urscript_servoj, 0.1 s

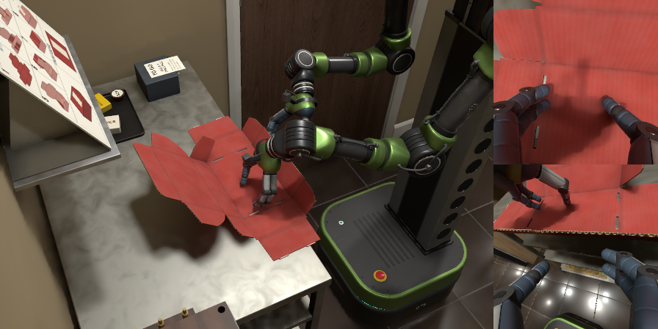R joints 3 -17 123 64 -82 57, 470 -85 892, 67 37 -64, 34 -92 -18, 72, tips 0 -45 146, 12 44 147, -12 44 147. L joints -16 16 98 28 -79 103, 628 37 882, 43 8 -90, 6 -100 -6, 72, tips 0 46 146, 12 -44 147, -12 -44 147. Torso joints 593. Base. Camera 1041 884 2013, -29 -61 -74, -90 43 0
servoj([0.0473, -0.3021, 2.1495, 1.1209, -1.4265, 1.0020]) # right
rq_move(109) # right
set_thumb([0.000, -0.045, 0.146]) # right
set_index([0.012, 0.044, 0.147]) # right
set_middle([-0.012, 0.044, 0.147]) # right
servoj([-0.2834, 0.2728, 1.7116, 0.4819, -1.3874, 1.7962]) # left
rq_move(109) # left
set_thumb([0.000, 0.046, 0.146]) # left
set_index([0.012, -0.044, 0.147]) # left
set_middle([-0.012, -0.044, 0.147]) # left
set_torso([0.593])
set_base([0.000, 0.000, 0.0000])

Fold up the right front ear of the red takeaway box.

servoj([0.2540, -0.1861, 2.0488, 1.2857, -1.7336, 1.0563]) # right
rq_move(108) # right
set_middle([-0.012, 0.044, 0.146]) # right
servoj([-0.2859, 0.2697, 1.6900, 0.4760, -1.3825, 1.7848]) # left
rq_move(95) # left
set_thumb([0.000, 0.050, 0.146]) # left
set_index([0.012, -0.043, 0.147]) # left
set_middle([-0.012, -0.048, 0.147]) # left
set_base([0.000, 0.000, -0.0004])
